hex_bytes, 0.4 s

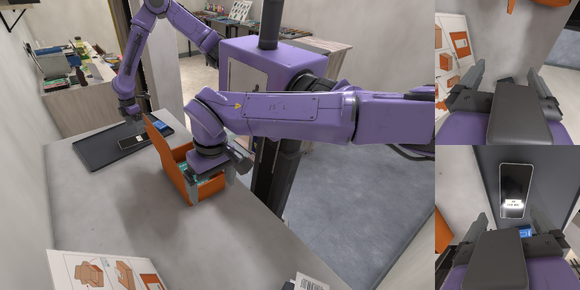R -385 571 842, 0 100 0, -73 0 68, 94. L -13 412 343, 1 100 -1, 82 0 57, 94. Base. Camera 1465, 0 63 78, 100 0 0

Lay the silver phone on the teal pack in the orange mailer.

8618758348087F499E000800800800800800800005800800800
